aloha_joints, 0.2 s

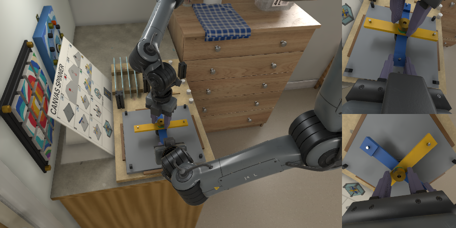R joints 26 18 -75 85 -65 -57 81, 277 -39 912, 0 0 -100, -80 60 -1, 40. L joints -8 11 -10 72 -64 -25 -28, 275 54 889, 0 -74 -68, -100 0 0, 27. Torso joints 786. Base. Camera 373 506 1572, -16 -65 -74, -98 19 4
[-0.143, 0.187, -0.183, 1.265, -1.121, -0.437, -0.491, 0.29, 0.460, 0.316, -1.306, 1.477, -1.137, -0.991, 1.420, 0.43, 0.786, 0.000, 0.000, 0.000]

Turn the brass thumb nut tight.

[-0.141, 0.188, -0.181, 1.263, -1.126, -0.433, -0.490, 0.00, 0.567, 0.313, -1.449, 1.472, -1.135, -0.891, 1.091, 0.43, 0.786, 0.000, 0.000, 0.000]
